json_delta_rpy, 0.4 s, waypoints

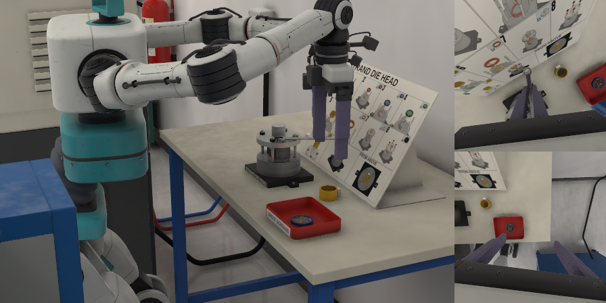R 480 -345 225, 0 0 -100, 0 -100 0, 128. L 577 12 121, 0 0 -100, -25 -97 0, 12. Base. Camera -1 -1728 706, 18 93 -32, 98 -20 -2

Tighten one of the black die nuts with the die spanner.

{"right": {"position": {"x": -0.1, "y": -0.4, "z": -0.1}}, "left": {"position": {"x": -2.5, "y": 4.7, "z": -0.2}, "rotation": {"roll": 0.0, "pitch": -0.2, "yaw": 2.3}, "grip": 0.00}}
